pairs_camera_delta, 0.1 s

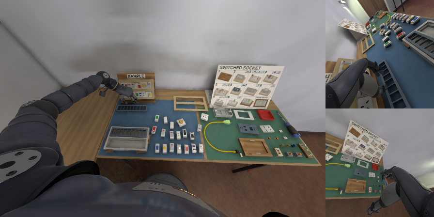R 528 86 317, 0 60 80, 46 -71 53, 96, tips 15 -12 123, 21 106 124, 4 106 125, -13 107 122, -28 104 102. L -230 -42 755, 0 60 80, -100 -1 1, 31, tips 15 -24 124, 24 -70 125, 6 -70 125, -10 -40 66, -22 -39 59. Base. Camera 656, 0 -60 -80

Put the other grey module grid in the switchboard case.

R: position x=+0 y=+0 z=+0 | L: position x=+0 y=+11 z=+15 rotation rx=+0.1 ry=-0.1 rz=+0.0 grip=+1 thumb thumb_x=+0 thumb_y=+0 thumb_z=+0 index index_x=+0 index_y=+0 index_z=+0 middle middle_x=+0 middle_y=+0 middle_z=+0 ring ring_x=+0 ring_y=+0 ring_z=+0 little little_x=+1 little_y=+0 little_z=-1
